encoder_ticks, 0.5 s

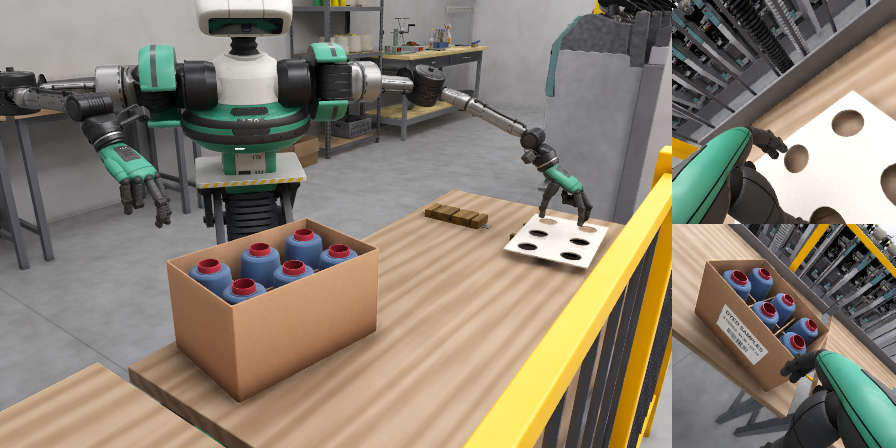R joints 67 90 -60 132 91 -55 -1, 398 -233 229, 0 -1 -100, 73 69 -1, 84, tips 15 -3 124, 24 96 126, 6 96 126, -10 40 66, -21 39 59. L joints 105 110 -120 68 95 -32 1, 258 794 82, 0 0 -100, -73 -68 0, 83, tips 15 2 125, 24 -96 126, 7 -95 126, -10 -40 66, -21 -39 60. Torso joints 261. Base. Camera 1441 -106 597, -90 22 -37, 23 97 0
2810,3070,1369,3555,3080,1427,2038,84,15,-3,124,24,96,126,6,96,126,-10,40,66,-21,39,59,3239,3303,684,2820,3131,1688,2055,83,15,2,125,24,-96,126,7,-95,126,-10,-40,66,-21,-39,60,261,0,0,2048

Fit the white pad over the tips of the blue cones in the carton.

2804,3069,1363,3554,3074,1433,2038,84,15,-2,125,24,96,126,6,96,126,-10,40,66,-21,39,59,3315,3273,547,2779,3161,1746,2049,83,15,1,125,24,-95,126,7,-95,126,-10,-40,66,-21,-39,60,264,0,0,2048
